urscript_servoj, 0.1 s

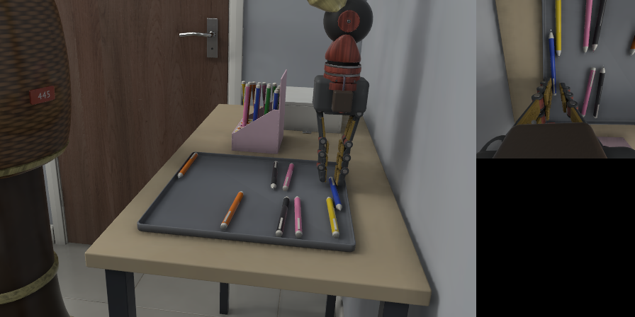R joints -12 66 19 54 0 41 84, 748 159 34, -1 0 -100, -95 -31 1, 18. Torso joints 421. Base. Camera 893 -656 347, -36 87 -34, 92 39 2
servoj([-0.2179, 1.1433, 0.3390, 0.9497, -0.0018, 0.7115, 1.4737])
rq_move(221)
set_torso([0.421])
set_base([0.000, 0.000, 0.0000])

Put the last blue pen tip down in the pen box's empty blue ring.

servoj([-0.2204, 1.1469, 0.3432, 0.9493, -0.0069, 0.6967, 1.4801])
set_base([0.000, 0.000, 0.0001])
